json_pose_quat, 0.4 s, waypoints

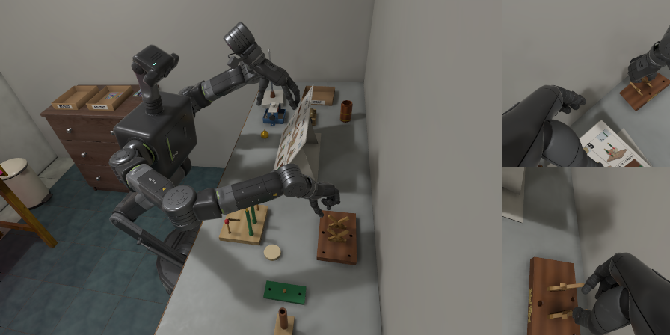R 694 -130 145, 24 -10 -97, 47 88 3, 11, tips 15 28 125, 15 65 125, 7 43 74, -10 41 66, -22 39 59. L 503 28 422, 0 0 -100, -100 0 0, 96, tips 15 12 123, 21 -106 124, 4 -106 125, -13 -107 122, -28 -104 102. Base. Camera 783 -798 925, -33 68 -66, 93 34 -12
{"right": {"position": [0.694, -0.130, 0.145], "rotation": [0.128, 0.243, 0.961, -0.017], "gripper": 0.011, "thumb": [0.015, 0.028, 0.125], "index": [0.015, 0.065, 0.125], "middle": [0.007, 0.043, 0.074], "ring": [-0.010, 0.041, 0.066], "little": [-0.022, 0.039, 0.059]}, "left": {"position": [0.503, 0.028, 0.422], "rotation": [0.001, 0.707, -0.707, -0.002], "gripper": 0.096, "thumb": [0.015, 0.012, 0.123], "index": [0.021, -0.106, 0.124], "middle": [0.004, -0.106, 0.125], "ring": [-0.013, -0.107, 0.122], "little": [-0.028, -0.104, 0.102]}, "base": [0.000, 0.000, 0.000]}

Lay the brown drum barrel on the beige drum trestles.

{"right": {"position": [0.694, -0.130, 0.144], "rotation": [0.128, 0.241, 0.962, -0.018], "thumb": [0.015, 0.029, 0.125], "index": [0.015, 0.066, 0.125], "middle": [0.007, 0.044, 0.073], "ring": [-0.010, 0.041, 0.065], "little": [-0.021, 0.039, 0.059]}, "left": {"position": [0.504, 0.027, 0.422], "rotation": [0.000, 0.708, -0.707, -0.001]}, "base": [0.007, 0.051, -0.078]}
